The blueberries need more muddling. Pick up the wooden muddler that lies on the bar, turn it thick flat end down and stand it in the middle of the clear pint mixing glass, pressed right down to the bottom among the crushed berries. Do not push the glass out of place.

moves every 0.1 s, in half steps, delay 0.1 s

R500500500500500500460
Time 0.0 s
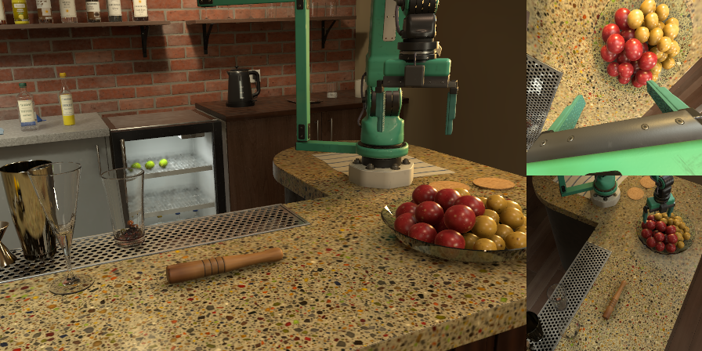C516 R569552482500600500592500462110

R486500495500502500460
R464500490500506500460
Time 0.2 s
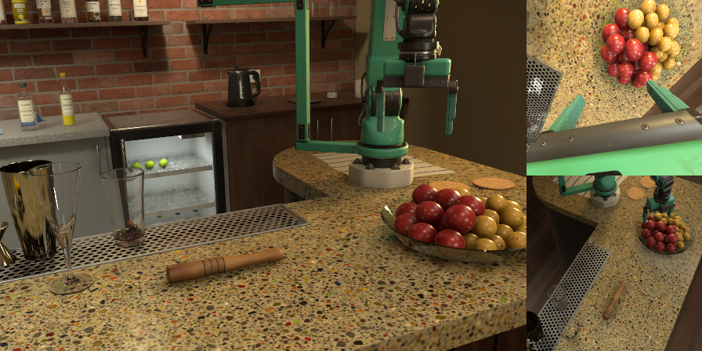C516 R568552482500600500592500462094

R432502477500508500460
R400504468500504500474
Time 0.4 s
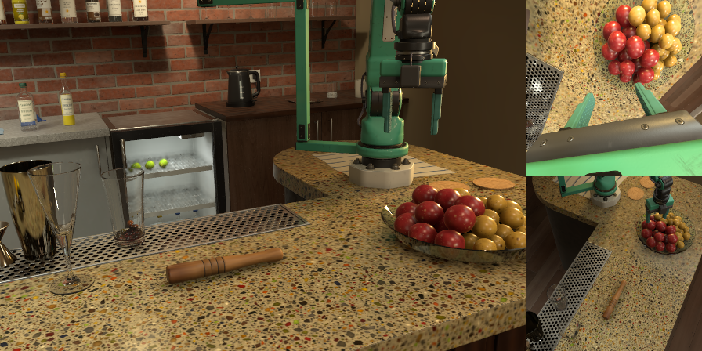C516 R564552481500600500591500460055

R374506458500490500500
R354510454500468500500
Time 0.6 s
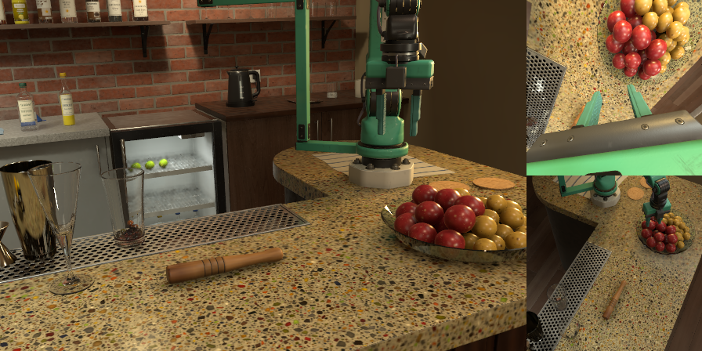C516 R555552478500600500592500460046

R350514453500446500500
R354518454500424500500
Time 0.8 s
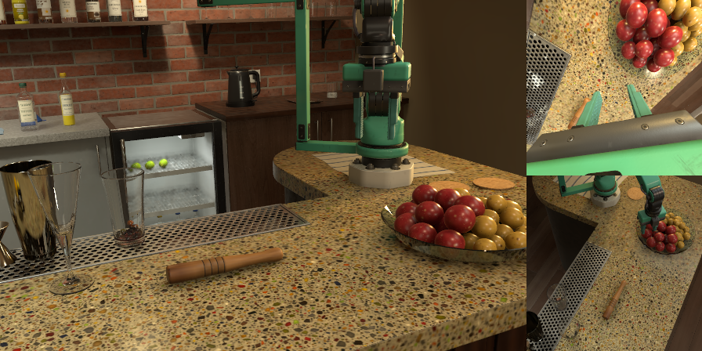C516 R543553474500600500596500471046

R370520460500412500500
R386522463499404502500
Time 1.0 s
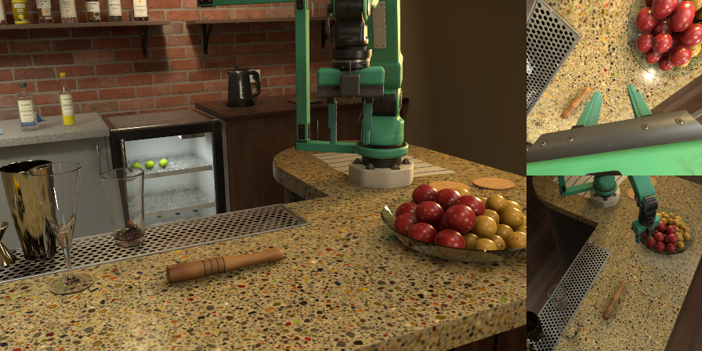C516 R532554471500600501600500493046

R400524468497402500500
R413526472499402502500
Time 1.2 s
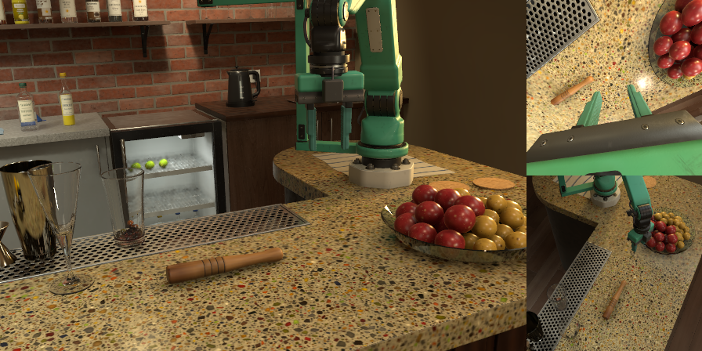C516 R524556468500600500598500520046

R423526475500402500500
R429528478500402500500
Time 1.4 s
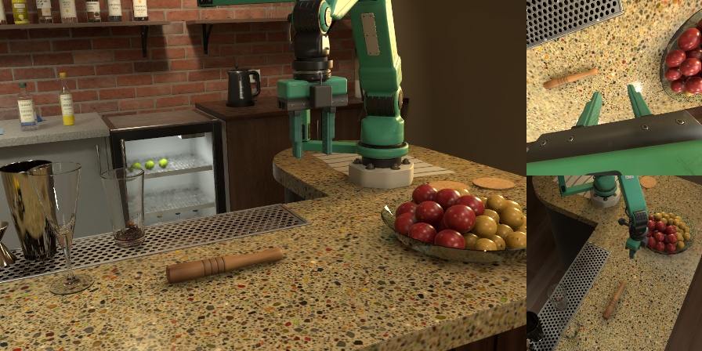C516 R517558466500600500589500545046

R435528477500400500500
R438530480500402500500
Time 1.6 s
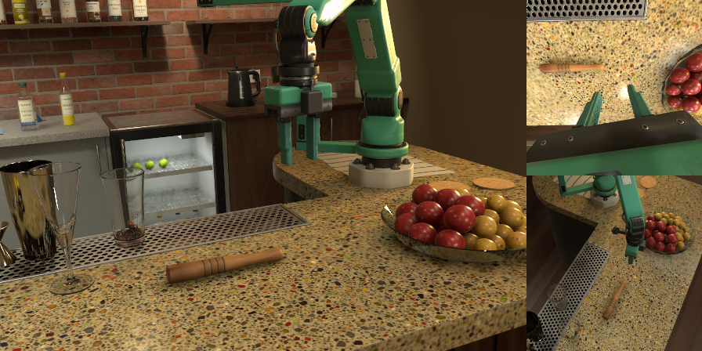C516 R512560464500600500574499567046

R442532481499402502500
R445536484499402502500
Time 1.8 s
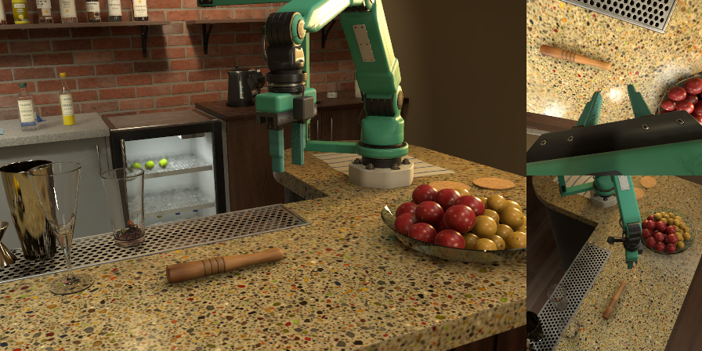C516 R507563463500600501553499585046

R448540483499402502500
R452546485500402500500
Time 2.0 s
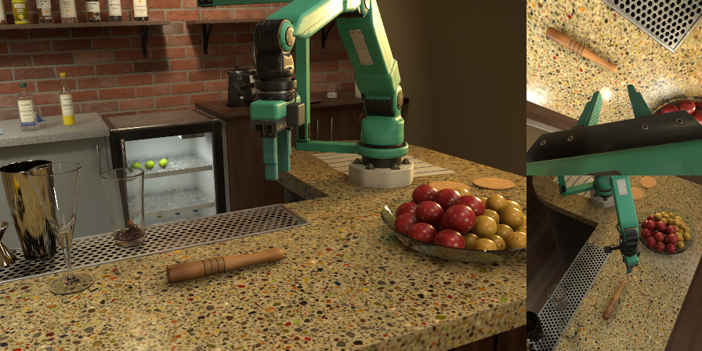C516 R503566462500600500529500596046

R454552486500404500500
R458558487500408500500
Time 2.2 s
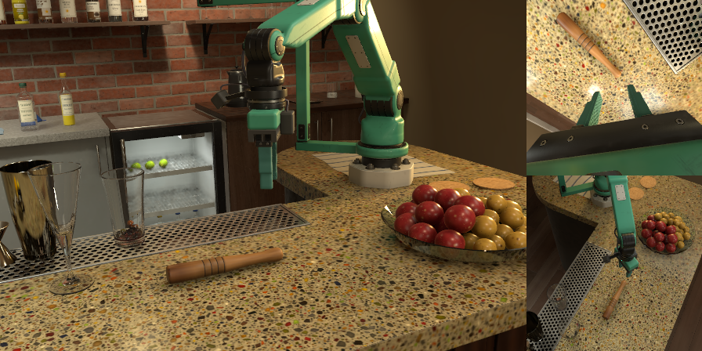C516 R500569461500600500509500600046

R462566488500422500500
R470576489500438500500
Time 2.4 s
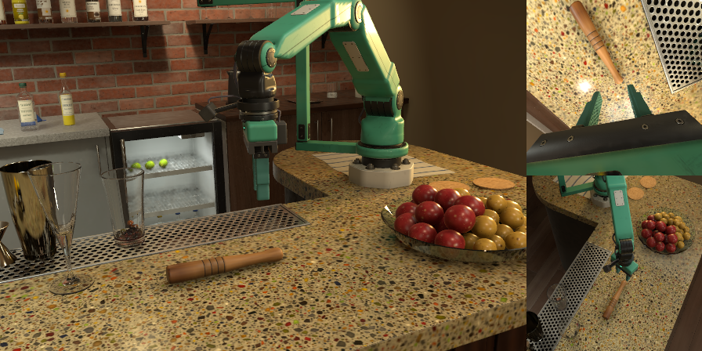C516 R496575459500600500479500598046

R478574491499460502500
R487564494499478502500
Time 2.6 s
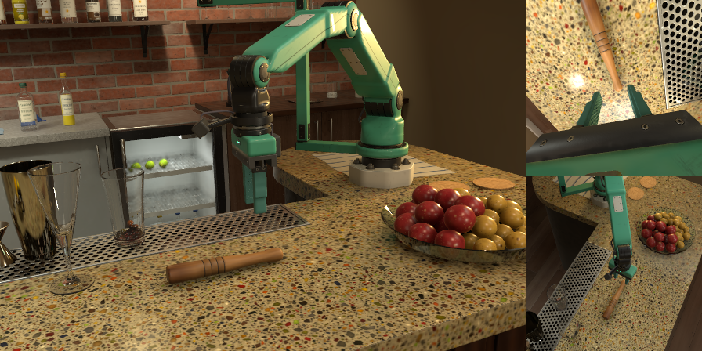C516 R494581459500600501465500594046

R494544498
R497524500
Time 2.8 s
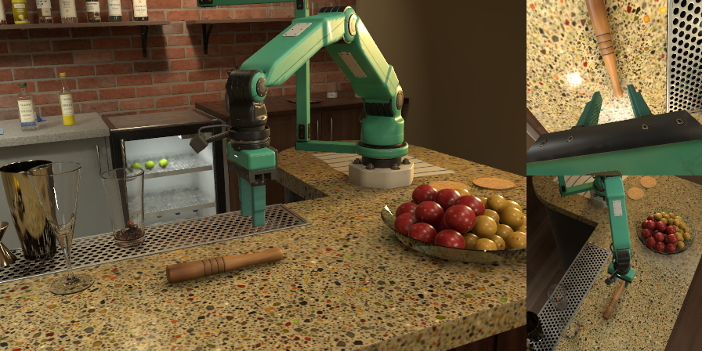C516 R493585458500600500462500592046

hold
hold
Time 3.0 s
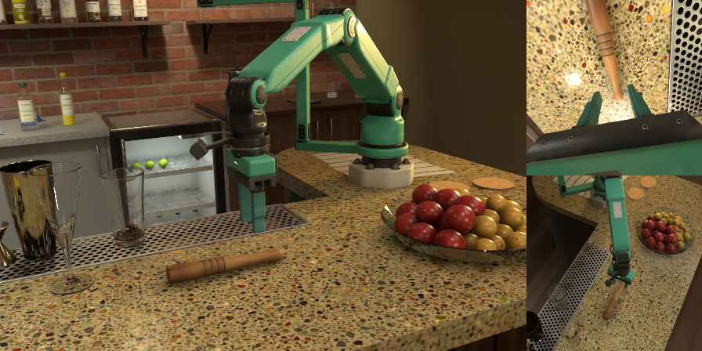C516 R493586458500600500462500592046

hold
R500504500
R501518498
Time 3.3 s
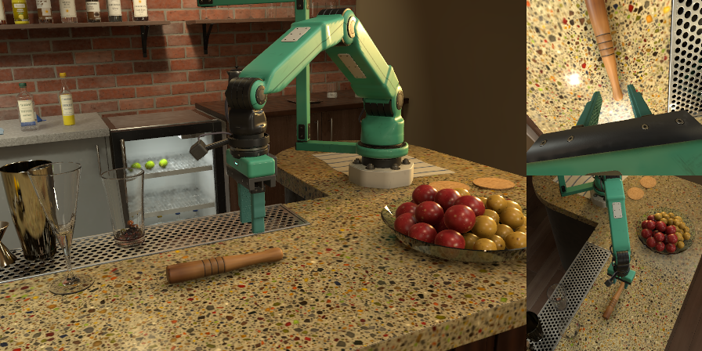C516 R493586458500600500462500592046

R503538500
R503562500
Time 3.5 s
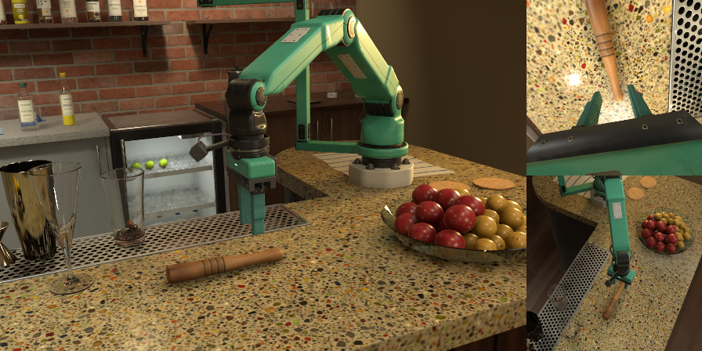C516 R493589458500600500462500592046

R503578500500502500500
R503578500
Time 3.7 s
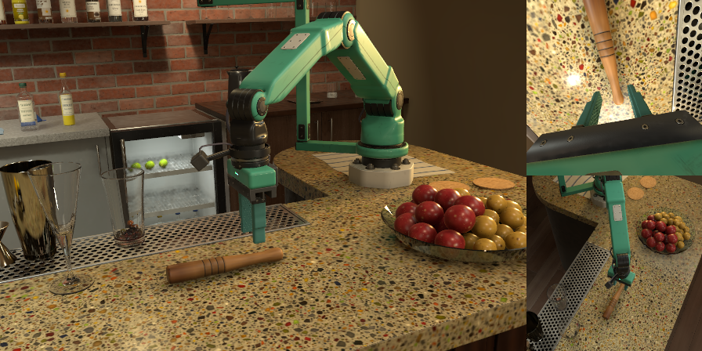C516 R493594458500600500462500592046

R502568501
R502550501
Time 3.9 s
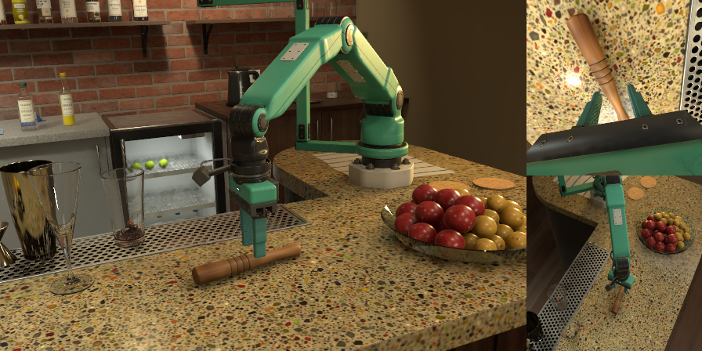C516 R493600458500600500462500593046

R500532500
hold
